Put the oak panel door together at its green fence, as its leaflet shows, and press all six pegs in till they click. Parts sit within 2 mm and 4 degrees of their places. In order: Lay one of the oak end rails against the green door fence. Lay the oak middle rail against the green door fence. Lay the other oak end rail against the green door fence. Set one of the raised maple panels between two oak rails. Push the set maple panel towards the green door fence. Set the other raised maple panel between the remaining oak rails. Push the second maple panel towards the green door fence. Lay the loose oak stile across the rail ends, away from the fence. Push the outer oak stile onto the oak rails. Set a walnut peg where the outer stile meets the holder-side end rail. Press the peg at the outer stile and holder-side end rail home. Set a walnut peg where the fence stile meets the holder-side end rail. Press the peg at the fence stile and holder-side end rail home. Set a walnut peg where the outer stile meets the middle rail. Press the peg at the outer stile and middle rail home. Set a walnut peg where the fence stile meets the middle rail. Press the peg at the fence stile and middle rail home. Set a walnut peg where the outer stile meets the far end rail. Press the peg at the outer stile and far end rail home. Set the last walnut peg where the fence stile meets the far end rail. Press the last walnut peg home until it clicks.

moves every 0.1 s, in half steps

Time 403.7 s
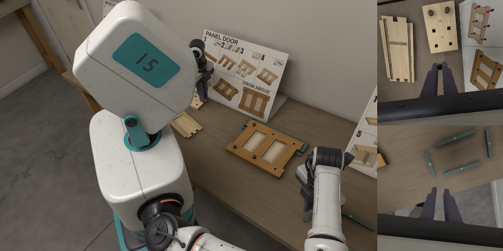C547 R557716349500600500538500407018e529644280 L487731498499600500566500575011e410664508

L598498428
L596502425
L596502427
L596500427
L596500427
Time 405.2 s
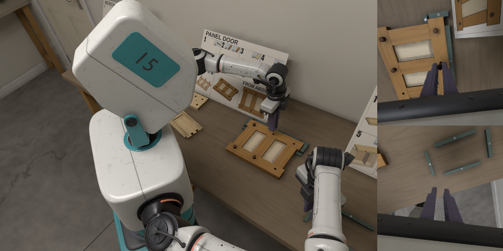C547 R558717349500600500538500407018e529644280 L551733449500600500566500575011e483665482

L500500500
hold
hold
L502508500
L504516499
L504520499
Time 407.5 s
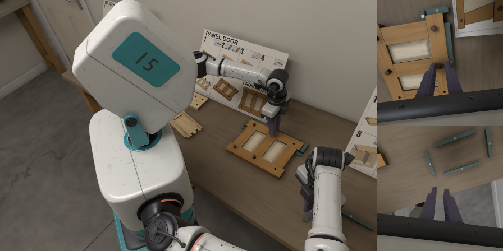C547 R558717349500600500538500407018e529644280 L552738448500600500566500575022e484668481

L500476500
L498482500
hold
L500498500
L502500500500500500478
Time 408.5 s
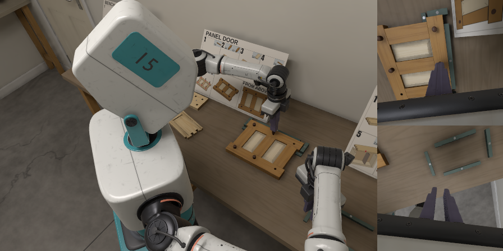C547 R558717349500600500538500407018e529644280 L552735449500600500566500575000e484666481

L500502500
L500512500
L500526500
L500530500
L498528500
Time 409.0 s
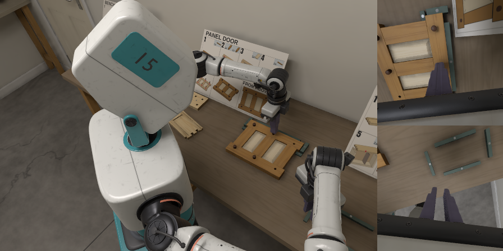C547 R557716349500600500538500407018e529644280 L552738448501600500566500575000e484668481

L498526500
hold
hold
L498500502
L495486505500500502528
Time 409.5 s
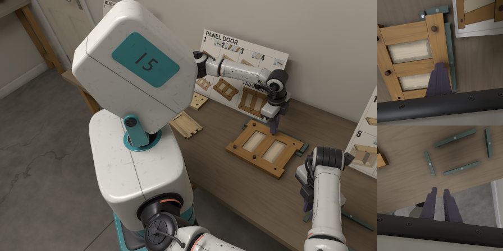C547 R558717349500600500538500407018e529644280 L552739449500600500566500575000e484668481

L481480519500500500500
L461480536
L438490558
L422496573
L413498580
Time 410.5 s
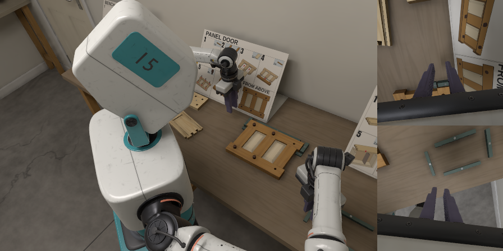C547 R558717349500600500538500407018e529644280 L512734486501600500566499575028e442666508

L409498583
L409498583
L410498584
L410498584
L409498583
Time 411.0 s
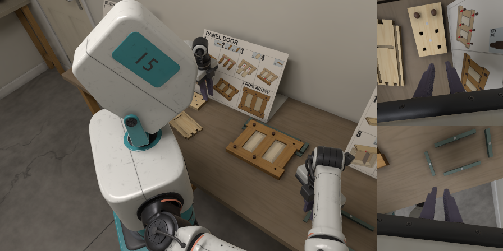C547 R558717349500600500538500407018e529644280 L489734507501600500566500575028e413665509

L409498583
L415498578
L424498570
L443498553
L463500534
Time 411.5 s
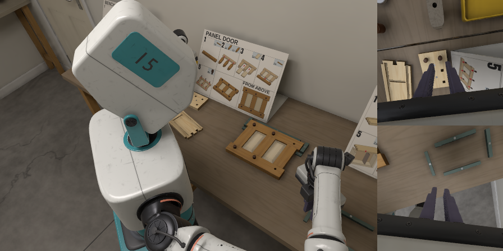C547 R557716349500600500538500407018e529644280 L468733526501600499566500575028e396663504

L482500517
hold
hold
hold
L502522500
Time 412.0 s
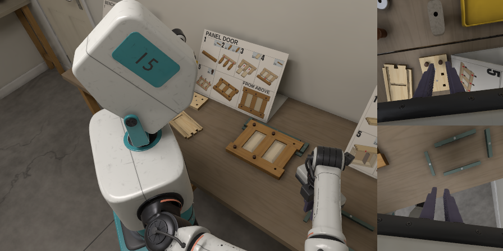C547 R558717349500600500538500407018e529644280 L466734529501600500566500575028e394663504

L502542502500498502500
L500546502
L502538500
L500524498
hold
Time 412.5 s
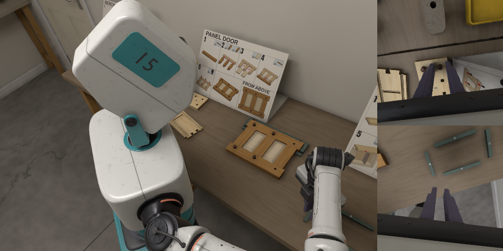C547 R558717349500600500538500407018e529644280 L466743529499600500566500576028e396663505

hold
hold
L500500500500500498472
hold
L500500500500500500500
hold
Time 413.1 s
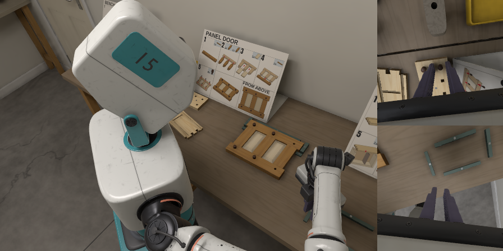C547 R557717349500600500538500407018e529644280 L466743529500600500565500576018e396663504

hold
hold
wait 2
L500484500
L502466500
L503450495
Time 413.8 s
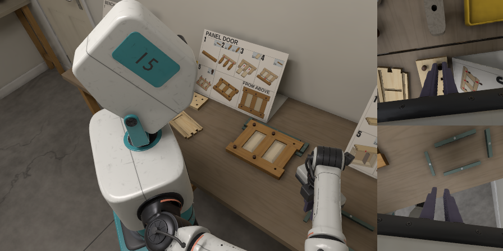C547 R558717349500600500538500407018e529644280 L466740529500600500566500576011e395663504

L508446487
L523462464
L539482439
L554494419
L563498406
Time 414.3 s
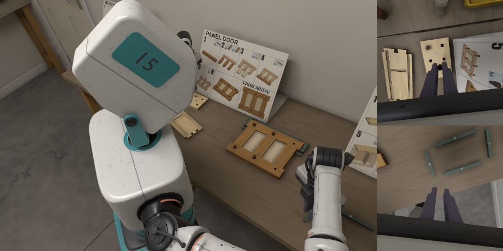C547 R558717349500600500538500407018e529644280 L472731519500600500565500576011e400663506

L566500399
Re500502500 L566500399e569502516
L566502399e579498512
L566498401e586498509
L564502399e594502504
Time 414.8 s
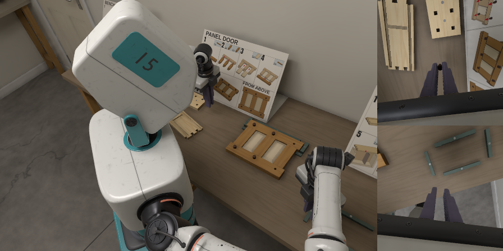C547 R558716349500600500538500407018e529644280 L490731491500600501565500576011e420664510

L566500399e601502497
L566500399e607502488
L566500399e608500480
L566500399
L566500401
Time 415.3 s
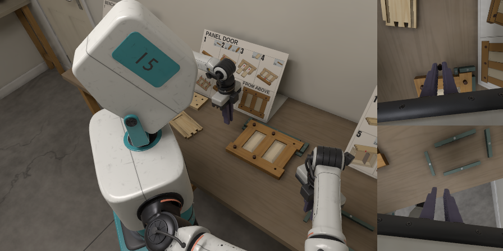C547 R558716349500600500538500407018e529644280 L510731460499600500565500576011e450664505

L566500401
L566500399
L566500399
L566500401
L566500401
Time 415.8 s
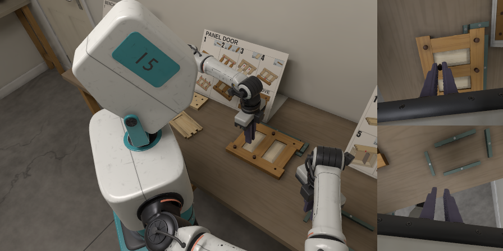C547 R558717349500600500538500407018e529644280 L528731433499600500565500576011e478665488

L566500401
L563500408
L554502419
L540508443
L523512468
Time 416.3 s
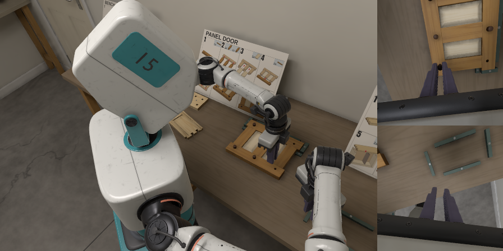C547 R558717349500600500538500407018e529644280 L543732409499600500565500576011e494666466

L510510486
hold
hold
hold
hold
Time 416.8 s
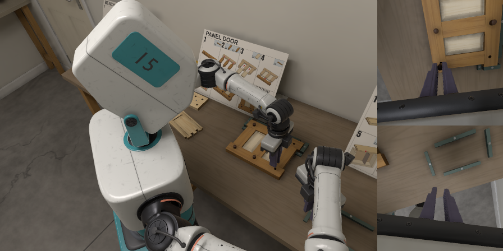C547 R558717349500600500538500407018e529644280 L544733407500600500565500576011e495666464

L504506501
L506514499
L504520499
L504518499
L502516500
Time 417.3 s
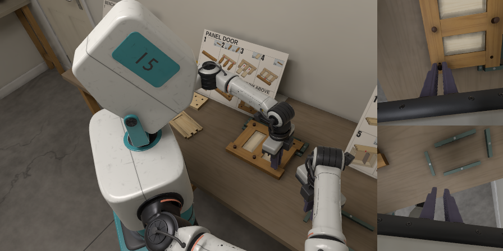C547 R558717349500600500538500407018e529644280 L545737407500600500565500576011e495668463

L502514498
L500514500
L500512500
L500508502
hold
hold
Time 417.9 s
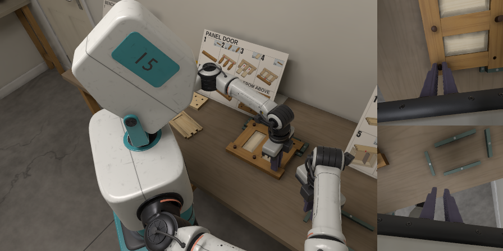C547 R557716349500600500538500407018e529644280 L545740407500600500566500576011e495670463

L500504502500500500511
hold
hold
hold
L500498500
L500490500
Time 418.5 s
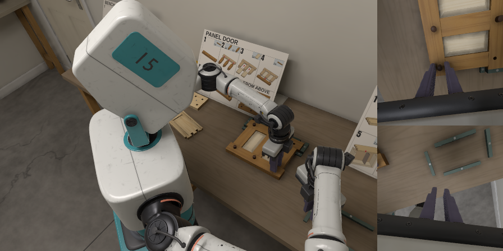C547 R558717349500600500538500407018e529644280 L545740407500600500566500576022e495670463

L500480500
L500476500
L500476498
L500486498
hold
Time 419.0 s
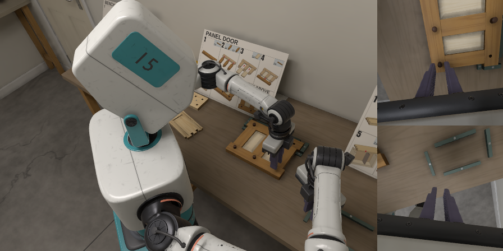C547 R558717349500600500538500407018e529644280 L545735407500600500565500576022e495667463

hold
L500500500500500500478
hold
hold
hold
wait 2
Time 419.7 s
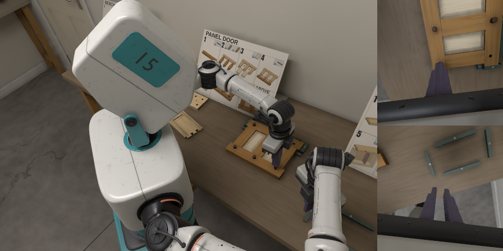C547 R558717349500600500538500407018e529644280 L545735407500600500566500576000e495667463

L500508500
L500520500
L500528500
L500530500
L500528502
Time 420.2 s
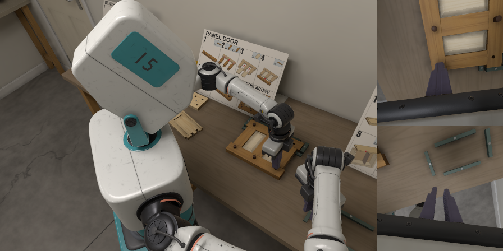C547 R557716349500600500538500407018e529644280 L545738407500600500566500576000e495669463

hold
hold
L498502502
L495486507500500500528
L483480523500500500500
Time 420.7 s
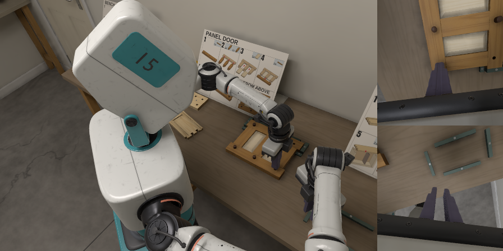C547 R558717349500600500538500407018e529644280 L545739407500600500566500575000e495669464

L469480539
L451490562
L438496582e442490588
L429498594
L426498596
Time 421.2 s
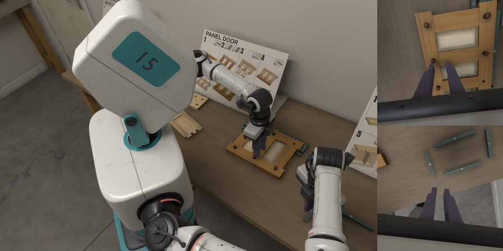C547 R558716349500600500538500407018e529644280 L531735426501600499566500576028e482667484

L424498597
L424498599
L424500599
L426500596
L426498596
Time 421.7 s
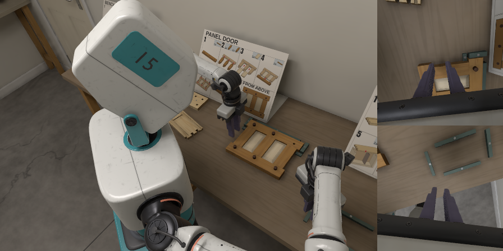C547 R558717349500600500538500407018e529644280 L513735450501600499566500575028e454666504

L424498599
L424498599
L426498598
L426498596
L426498596
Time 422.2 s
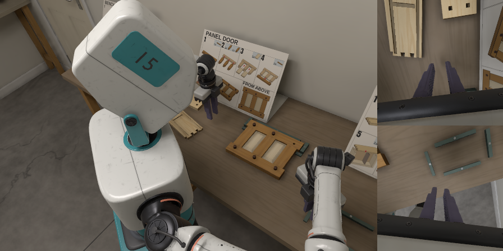C547 R558717349500600500538500407018e529644280 L490734480501600499566500575028e420665510

L426498596
L426498596
L426498596
L428500596e425496475
L431500591e440500477
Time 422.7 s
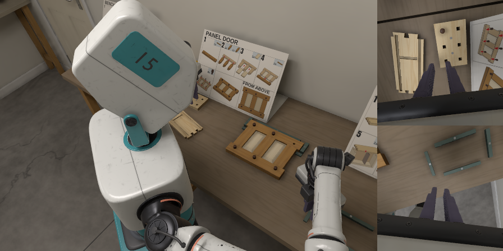C547 R557717349500600500538500407018e529644280 L470734506501600499566500575028e394663504

L437498580e455502481
L454498560e470500486
L471500539e485500492
L485500520
hold
